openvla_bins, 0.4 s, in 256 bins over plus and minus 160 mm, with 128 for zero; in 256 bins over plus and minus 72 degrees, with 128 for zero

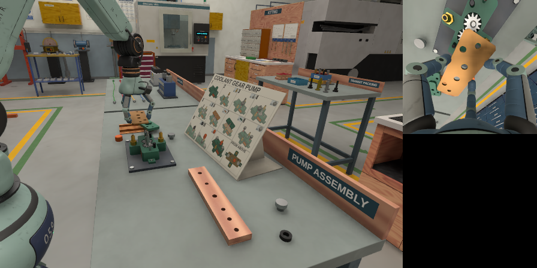R -245 -63 864, -2 92 38, -94 11 -32, 63, tips 0 -47 147, 29 22 145, -29 22 145. Base. Camera 409, 2 -92 -38

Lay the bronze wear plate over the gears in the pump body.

155 149 95 128 128 128 87 128 128 128 128 127 128 128 127 128 128 128 128
